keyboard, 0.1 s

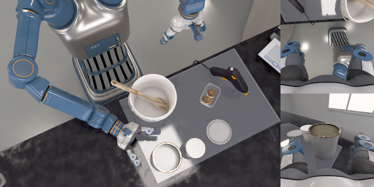R 18 970 75, 85 9 -52, -52 0 -85, 115, tips 0 -72 116, 15 71 117, -15 70 117. L 144 776 451, 0 100 0, -90 0 -43, 115, tips 0 72 116, 15 -71 117, -15 -71 117. Camera 1098, 0 96 28, 100 0 0

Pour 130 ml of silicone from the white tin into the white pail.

-
